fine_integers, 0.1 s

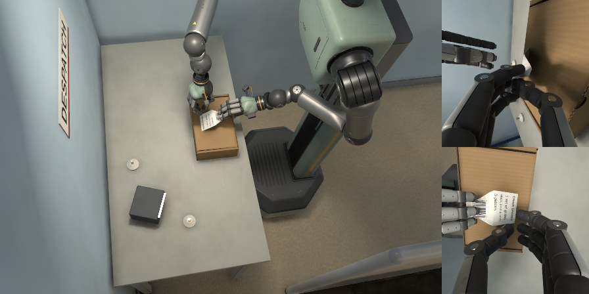R 474 -17 961, 0 20 -98, 99 17 4, 4, tips 0 -11 145, 23 10 147, 0 10 147, -23 10 146. L 387 3 927, 94 -1 -33, -33 0 -94, 0, tips 0 5 144, 23 5 143, 0 -7 148, -23 4 144. Base. Camera 614 762 2304, -13 -40 -91, -98 16 7
47375,-1664,96117,-19385,-22992,-2301,367,0,-1119,14452,2303,1023,14657,0,1018,14651,-2303,989,14635,38739,317,92668,-14494,14642,-10399,0,0,468,14352,2303,474,14335,0,-713,14814,-2303,381,14354,0,0,0

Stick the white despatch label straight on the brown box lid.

46553,-586,92497,-19192,-24073,-411,355,0,-1129,14446,2303,950,14650,0,1029,14647,-2303,977,14639,37965,419,91561,-14923,15099,-9992,3,0,-321,13977,2303,496,14332,0,1387,13714,-2303,407,14349,1,-4,-1
